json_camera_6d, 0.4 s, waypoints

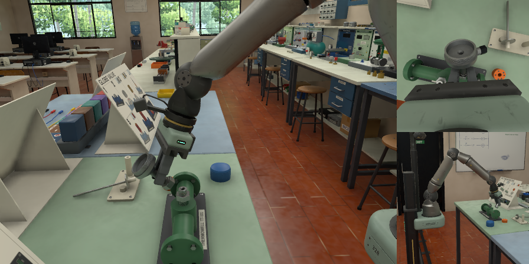R -88 99 635, -34 91 22, -31 -33 89, 15. Camera 428, -2 -93 -36
{"arm": {"position": [-0.088, 0.099, 0.635], "rotation": [-0.885, -0.239, -0.400, -0.314, -0.329, 0.891], "gripper": 0.015}}

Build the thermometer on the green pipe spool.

{"arm": {"position": [-0.070, 0.082, 0.610], "rotation": [-0.603, -0.404, -0.688, -0.648, -0.254, 0.718], "gripper": 0.006}}
